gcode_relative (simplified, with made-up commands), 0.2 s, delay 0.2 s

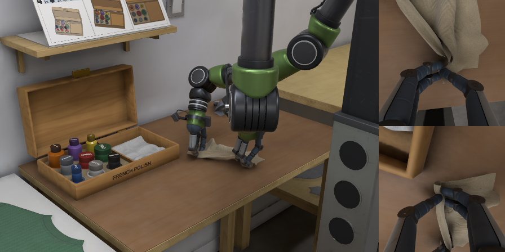R 481 23 836, 4 -6 -100, 51 -86 8, 0, tips 0 -7 141, 12 9 144, -12 9 144. L 328 -50 845, 17 -5 -98, -12 -99 3, 0, tips 0 4 142, 12 -7 144, -12 -5 144. Base. Camera -586 964 1527, 70 -60 -39, -64 -76 1

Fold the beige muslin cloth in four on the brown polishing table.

T1 G91 G1 X1.0 Y-0.6 Z0.4
T1 M100 (thumb) 0.0 8.3 -5.4
T1 M100 (index) 0.0 -6.8 -3.5
T1 M100 (middle) 0.0 -7.1 -3.5
